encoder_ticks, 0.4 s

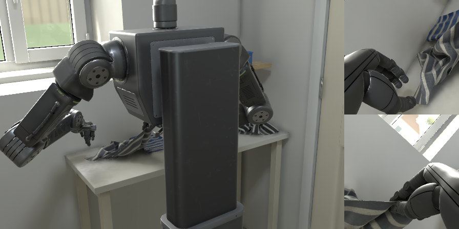R joints 6 45 -54 119 -56 -49 92, 464 -136 937, 70 10 -71, 70 10 71, 0, tips 13 34 105, 20 41 105, 4 41 106, -11 39 102, -23 40 92. L joints 28 38 -51 102 33 -38 14, 529 80 912, 24 -19 -95, -75 59 -30, 22, tips 13 -22 105, 18 -57 105, 4 -57 105, -11 -57 102, -24 -59 92. Torso joints 824. Base. Camera -817 525 1420, 82 -50 -29, -53 -85 -3
2111,2563,1429,3399,1413,1485,3098,0,13,34,105,20,41,105,4,41,106,-11,39,102,-23,40,92,2364,2475,1469,3210,2426,1621,2205,22,13,-22,105,18,-57,105,4,-57,105,-11,-57,102,-24,-59,92,824,0,0,2048

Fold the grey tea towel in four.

2126,2576,1434,3440,1463,1477,3054,0,15,58,94,16,28,99,4,33,102,-11,38,102,-23,40,92,2364,2475,1469,3210,2426,1621,2205,22,13,-22,105,18,-57,105,4,-57,105,-11,-57,102,-23,-59,92,824,0,0,2048
